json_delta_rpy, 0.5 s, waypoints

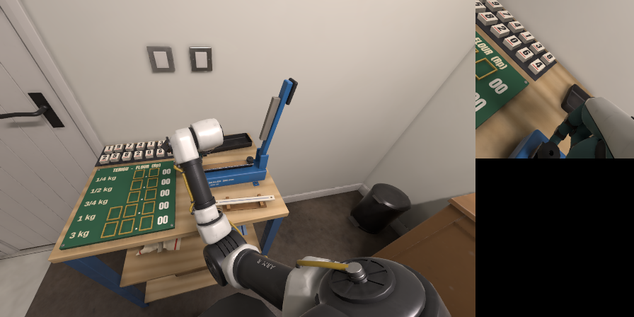R 564 -217 101, 0 0 -100, 98 -19 0, 10, tips 16 30 124, 15 65 125, 6 45 63, -10 43 56, -22 42 51. Base. Head -35 37. Camera 112 -52 555, 59 -45 -67, -56 -82 6

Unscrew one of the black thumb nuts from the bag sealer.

{"arm": {"position": {"x": 0.1, "y": -0.1, "z": 1.1}, "rotation": {"roll": 0.0, "pitch": 0.0, "yaw": -0.1}, "grip": 0.22, "thumb": {"thumb_x": -0.7, "thumb_y": -8.2, "thumb_z": -0.6}, "index": {"index_x": -0.2, "index_y": 6.5, "index_z": -0.5}, "middle": {"middle_x": 0.0, "middle_y": -1.0, "middle_z": 7.0}, "ring": {"ring_x": 0.0, "ring_y": -2.0, "ring_z": 5.0}, "little": {"little_x": 0.0, "little_y": 0.0, "little_z": 3.0}}, "base": {"forward": 0.2, "left": -0.1, "turn_left": 0.0}}
